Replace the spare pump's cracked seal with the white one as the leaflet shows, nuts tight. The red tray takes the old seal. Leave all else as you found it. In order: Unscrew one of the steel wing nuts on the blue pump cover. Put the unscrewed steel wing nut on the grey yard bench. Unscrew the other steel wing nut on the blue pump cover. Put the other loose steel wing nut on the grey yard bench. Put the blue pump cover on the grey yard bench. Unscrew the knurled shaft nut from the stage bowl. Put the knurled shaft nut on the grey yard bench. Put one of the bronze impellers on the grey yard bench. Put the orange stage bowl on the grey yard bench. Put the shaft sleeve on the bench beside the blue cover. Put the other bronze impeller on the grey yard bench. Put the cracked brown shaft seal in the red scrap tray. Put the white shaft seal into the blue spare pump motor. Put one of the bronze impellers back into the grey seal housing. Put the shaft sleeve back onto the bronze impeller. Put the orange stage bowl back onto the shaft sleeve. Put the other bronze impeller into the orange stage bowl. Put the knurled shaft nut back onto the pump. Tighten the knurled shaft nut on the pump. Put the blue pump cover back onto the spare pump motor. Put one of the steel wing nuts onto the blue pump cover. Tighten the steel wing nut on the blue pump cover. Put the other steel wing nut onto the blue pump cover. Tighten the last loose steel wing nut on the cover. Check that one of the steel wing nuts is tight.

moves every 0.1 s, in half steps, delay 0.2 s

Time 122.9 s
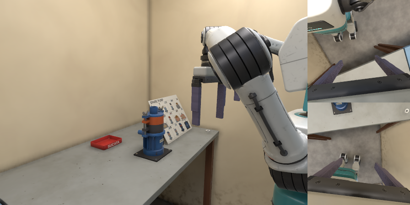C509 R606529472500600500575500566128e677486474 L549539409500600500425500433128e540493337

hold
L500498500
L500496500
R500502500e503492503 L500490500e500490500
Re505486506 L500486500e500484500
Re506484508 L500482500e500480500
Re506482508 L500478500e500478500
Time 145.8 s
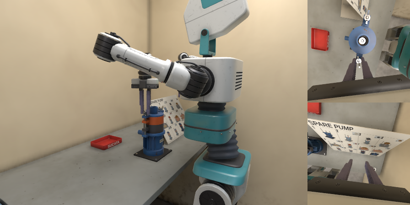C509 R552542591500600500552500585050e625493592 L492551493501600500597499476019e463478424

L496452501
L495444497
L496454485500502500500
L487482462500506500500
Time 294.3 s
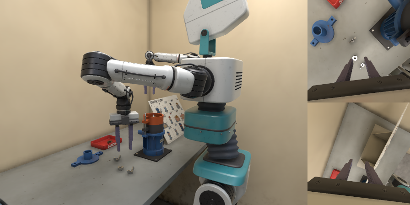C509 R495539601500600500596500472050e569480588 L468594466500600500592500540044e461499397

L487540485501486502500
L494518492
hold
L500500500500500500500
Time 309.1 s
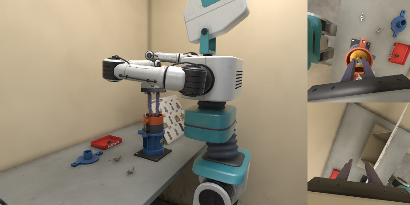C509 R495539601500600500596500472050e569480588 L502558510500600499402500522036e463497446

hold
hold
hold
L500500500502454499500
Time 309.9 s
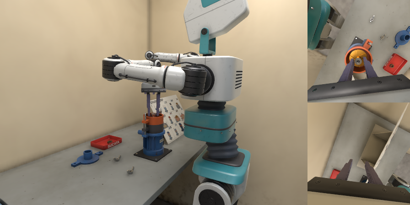C509 R495539601500600500596500472050e569480588 L502558510500600500405500469036e463496446

L500500500500388500500
L500498500500390500500
L500500500499390498500
L500500500502390499500e503484497
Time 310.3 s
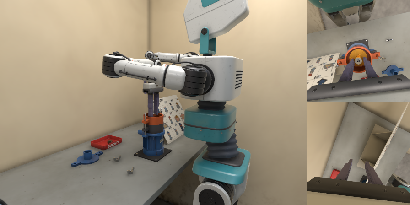C509 R495539601500600500596500472050e569480588 L502558510499600500470500405036e464492446

L500500500500390500500
L500500500500390500500
L500500500500390500500
L500500500502390499500e503478495
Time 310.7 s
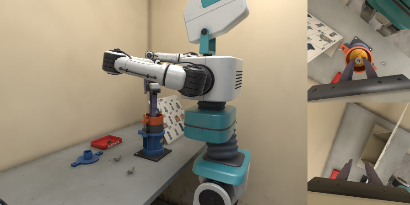C509 R495539601500600500596500472050e569480588 L502558510500600500541500409036e464489445

L500500500500390500500
L500498500500390500500
L500500500500390500500
L500500500500388500500
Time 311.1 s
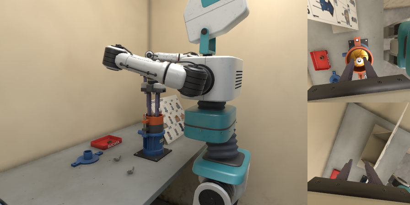C509 R495539601500600500596500472050e569480588 L502558510500600500598500480036e465485445

L500500500500388500500
L500500500501390502500
L500500500501390502500e510474500
L500500500500390500500
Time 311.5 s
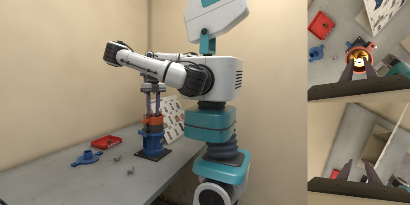C509 R495539601500600500596500472050e569480588 L502558510500600500586500551036e466481444

L500500500500398500500
L500500500500436500500
hold
hold
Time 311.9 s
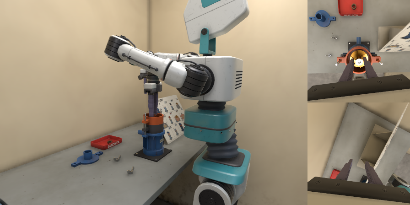C509 R495539601500600500596500472050e569480588 L502558510500600500534500594036e468476444

L500500500500500500464
hold
hold
hold
L499500498500508500500
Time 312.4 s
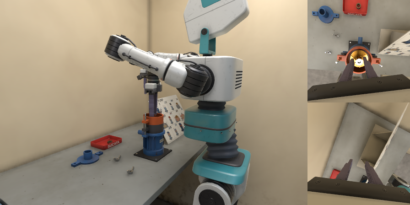C509 R495539601500600500596500472050e569480588 L502558510500600500533500595027e468476444

L499500498500546500500
L499500498500588500500
L499500498500606500500
L499500498500610500500e493518501
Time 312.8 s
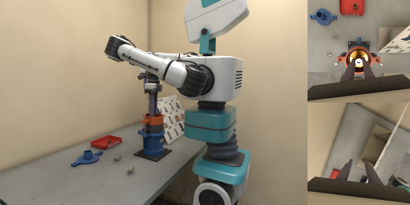C509 R495539601500600500596500472050e569480588 L502558510500600500554500584026e467479444

L497500497500610500500
L497500497500610500500
L496500495500610500500
L496500495500610500500
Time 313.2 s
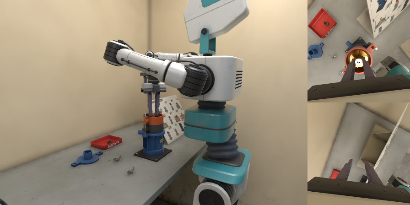C509 R495539601500600500596500472050e569480588 L503558510500600500598500518026e466483445

L493500495498610501500
L493500495498612501500
L492500496498610501500e497512500
L492500496500610503500
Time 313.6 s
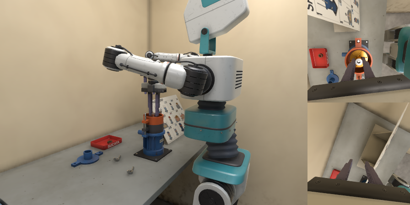C509 R495539601500600500596500472050e569480588 L503558510501600501580500440026e464488445

L490500498500610503500
L490500498500610503500
L490500500500610503500
L490500500500610503500
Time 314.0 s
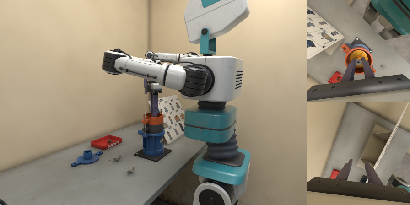C509 R495539601500600500596500472050e569480588 L503558510501600500510500400026e464491445

L490500500501610502500
L491500502501610502500e497506497
L491500502501610502500
L493500504501610502500
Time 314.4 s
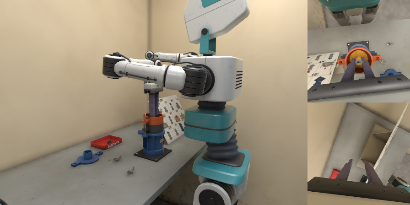C509 R495539601500600500596500472050e569480588 L503558509501600500433500426026e463494446

L493500504501608502500
L494500505503602500510
L494500505503572500500
L495500504503536500500
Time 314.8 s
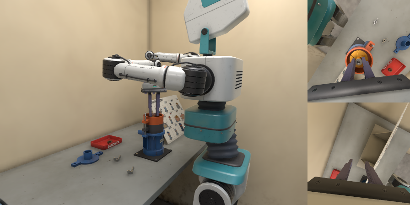C509 R495539600500600500596500472050e569480588 L503558509500600499400500497026e463497446

L495500504501512502500
L498500501
hold
hold
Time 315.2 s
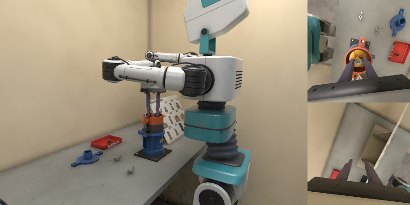C509 R495539601500600500596500472050e569480588 L502558510500600500403500522036e463497446

hold
hold
L500500500500456500500
L500500500500412500500
L500500500500396500500e502486499
